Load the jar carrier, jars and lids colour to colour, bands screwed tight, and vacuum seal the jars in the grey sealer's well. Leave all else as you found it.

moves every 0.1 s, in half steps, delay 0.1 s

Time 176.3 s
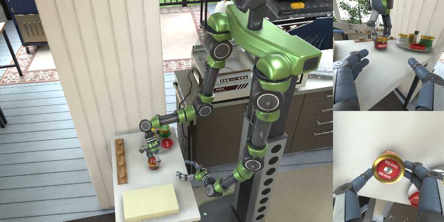C539 R465852571498600500454499589063t500460645i512540646m488539646e540782606 L507858559412501547547502588088t500553645i512448647m488448647e590783507

R502512502498622500500
R502512502498622500500
R502512502498620500500
R502510502498612500500
R502510502498598502500
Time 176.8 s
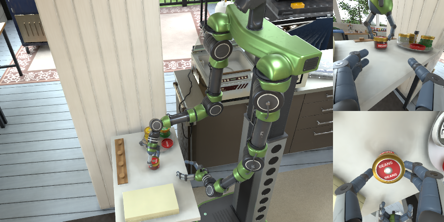C539 R464852571499600501544499590063t500459645i512540646m488539646e554783610 L507858559412501547547502588088t500553645i512448647m488448647e590783507

R502510502498572502500
R502510502498540502500
hold
hold
hold
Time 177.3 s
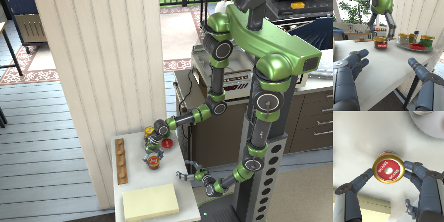C539 R464852571499600501581500559063t500459645i512540646m488539646e558783611 L507858559412501547547502588088t500553645i512448647m488448647e590783507

R504508502t500524495i500480497m500480497
R504504502t500508500i500493500m500493500
Rt500499500i500501500m500501500
R504502502498496500500t500498500i500502500m500502500
R504502500500474500500t500498500i500503500m500503500
R504502500500448500500t500497500i500504500m500504500
